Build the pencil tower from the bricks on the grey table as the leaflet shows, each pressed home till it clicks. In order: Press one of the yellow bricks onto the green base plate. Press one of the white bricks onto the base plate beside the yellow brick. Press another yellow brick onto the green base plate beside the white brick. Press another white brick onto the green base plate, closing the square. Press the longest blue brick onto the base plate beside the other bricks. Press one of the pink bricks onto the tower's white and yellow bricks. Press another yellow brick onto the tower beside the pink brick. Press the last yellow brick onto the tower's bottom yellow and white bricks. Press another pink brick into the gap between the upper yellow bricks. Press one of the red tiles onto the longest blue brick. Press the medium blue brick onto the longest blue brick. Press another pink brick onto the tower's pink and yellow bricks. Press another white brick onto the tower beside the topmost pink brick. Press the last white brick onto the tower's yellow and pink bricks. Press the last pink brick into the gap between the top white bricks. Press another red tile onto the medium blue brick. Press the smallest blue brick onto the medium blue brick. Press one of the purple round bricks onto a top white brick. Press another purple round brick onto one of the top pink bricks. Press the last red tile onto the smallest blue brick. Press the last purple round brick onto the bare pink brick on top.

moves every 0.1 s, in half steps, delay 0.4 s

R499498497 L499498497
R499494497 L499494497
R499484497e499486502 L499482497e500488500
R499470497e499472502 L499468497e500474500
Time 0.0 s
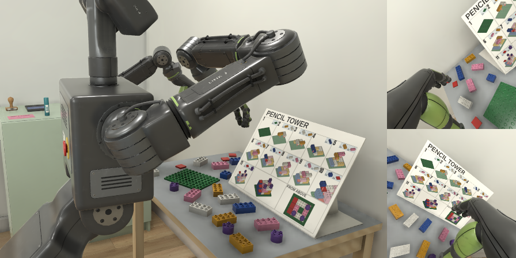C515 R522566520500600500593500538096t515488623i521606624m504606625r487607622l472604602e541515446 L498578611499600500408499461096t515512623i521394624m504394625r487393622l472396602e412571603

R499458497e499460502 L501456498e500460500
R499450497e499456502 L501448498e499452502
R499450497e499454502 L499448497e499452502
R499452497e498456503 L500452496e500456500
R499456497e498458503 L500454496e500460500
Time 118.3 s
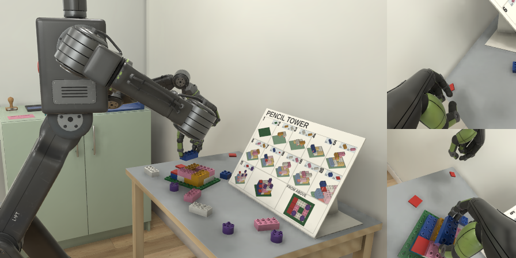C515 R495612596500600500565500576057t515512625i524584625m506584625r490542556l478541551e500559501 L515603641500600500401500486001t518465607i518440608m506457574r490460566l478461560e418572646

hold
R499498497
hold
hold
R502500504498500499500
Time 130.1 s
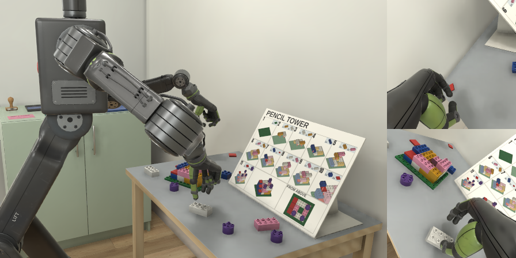C515 R508622525500600500555499584044t515517625i523577626m506577625r490540566l479539559e490547433 L515602640500600500401500486001t518465607i518440608m506457574r490460566l478461560e418572646

R500500500
R499514502
R498528503t500502500i500499500m500499500
R496534502t501509499i500496499m500496499r500500499
R498532499t500506500i500494500m500495500r500499500
R498524499498500499500t500505500m500495500
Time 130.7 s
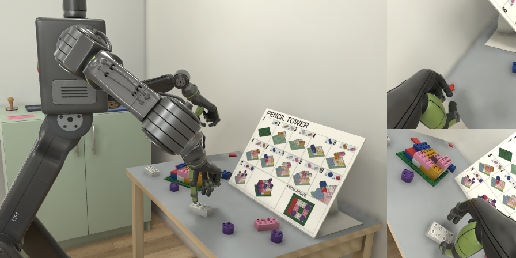C515 R508624525500600500555500584045t515517625i523577626m506577625r490540566l479539559e489547433 L515602640500600500401500486001t518465607i518440608m506457574r490460566l478461560e418572646

R498514499t500503500i500496500m500496500r500500501
R498504499500500500500t500504500i500494500m500495500
R498500499t500504500i500494500m500495500
Rt500499500i501500500m500495500
Rt501513497i499494498m500495498r500500499l500500499
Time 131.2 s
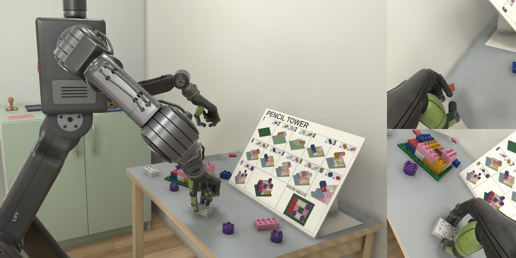C515 R508631525500600499555500584031t515524624i523571626m506571625r490540566l479539559e489552435 L515602640500600500401500486001t518465607i518440608m506457574r490460566l478461560e418572646

R498496499t503526491i498488496m500490495r500500497l500500497
R498480499t504536485i498483494m500486493
R499462506t504534486r500500497l501500497
R500450541500502500500i498482494m499484494r500500497
R498448580500504500500t503533487r500500497l501501498
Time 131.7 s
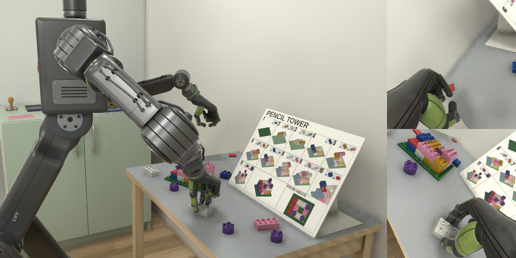C515 R508631525500600500555500584026t515526624i523568625m506568625r490540565l479539558e489552435 L515602640500600500401500486001t518465607i518440608m506457574r490460566l478461560e418572646

R498454609500504500500r500500497l500500498e552518590
R497460623500504500500e552520610
R497462627500506500500r500501497l500500498e543520619
R496462624500506500500e534516623
R496464624501506498500e525510625
